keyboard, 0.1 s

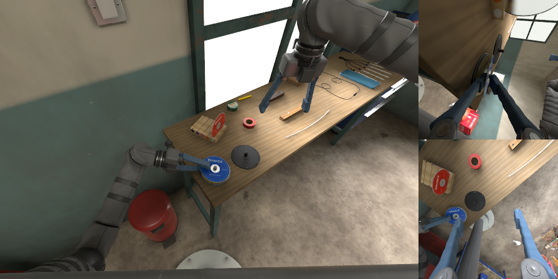R 238 356 429, 0 100 0, 100 0 2, 124. L -13 592 353, 94 34 2, 34 -94 0, 7. Camera 622, 0 77 64, 100 0 0

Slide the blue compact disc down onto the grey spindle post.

L> a9 r1
